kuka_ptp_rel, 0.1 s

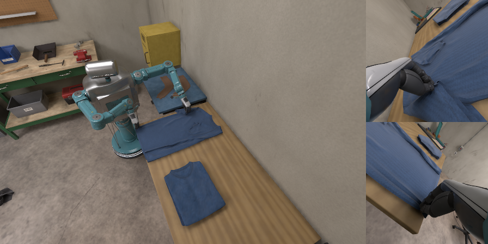R joints 101 -2 -101 118 52 -108 128, 408 43 822, 4 -1 -100, 98 -18 5, 0, tips 14 41 124, 21 45 124, 4 49 125. L joints 75 93 -72 111 62 -42 38, 519 481 843, 11 1 -99, -99 -10 -11, 0, tips 15 -39 125, 22 -48 125, 5 -46 125. Torso joints 180. Base. Camera 1407 -153 1924, -56 37 -75, 57 82 -2

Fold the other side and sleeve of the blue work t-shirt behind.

R: PTP_REL {A1 0.42, A2 -0.19, A3 0.19, A4 -0.13, A5 0.14, A6 -0.44, A7 -0.26}
L: PTP_REL {A1 0.51, A2 -0.37, A3 0.81, A4 -0.46, A5 0.57, A6 -0.97, A7 -0.57}
